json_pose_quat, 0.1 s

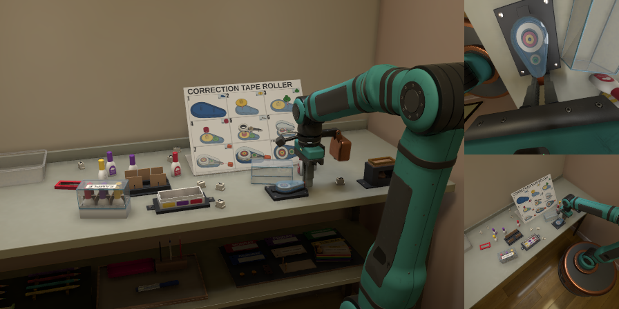R 448 -139 29, -1 -1 -100, 94 -34 0, 11. Camera -516 822 661, 76 -54 -37, -58 -81 -1
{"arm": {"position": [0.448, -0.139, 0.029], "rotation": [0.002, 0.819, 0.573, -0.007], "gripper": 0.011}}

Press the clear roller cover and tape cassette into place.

{"arm": {"position": [0.452, -0.129, 0.028], "rotation": [-0.002, 0.819, 0.574, -0.001], "gripper": 0.000}}
